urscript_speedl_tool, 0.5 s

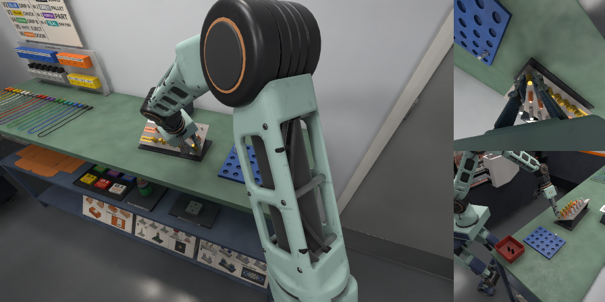R -120 490 581, 16 86 48, -78 41 -48, 16. Base. Camera 562, 0 66 75, 100 0 0

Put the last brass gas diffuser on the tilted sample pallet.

speedl(in_tool([0.000, 0.000, 0.012, 0.00, 0.00, 0.00]), a=5)
rq_move(206)
set_base([0.000, 0.000, 0.000])
